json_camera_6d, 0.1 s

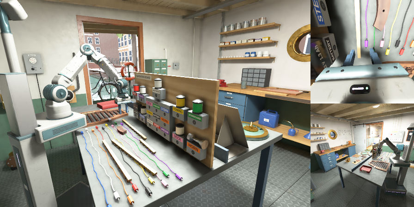R -251 67 1263, 1 97 26, -81 16 -57, 45. Base. Camera 1348, -2 -97 -25
{"arm": {"position": [-0.251, 0.067, 1.263], "rotation": [0.592, 0.203, -0.780, -0.806, 0.158, -0.571], "gripper": 0.045}, "base": [0.000, 0.000, 0.000]}

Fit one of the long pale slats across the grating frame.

{"arm": {"position": [-0.225, 0.074, 1.248], "rotation": [0.535, 0.207, -0.820, -0.845, 0.140, -0.516], "gripper": 0.045}, "base": [0.000, 0.000, 0.000]}
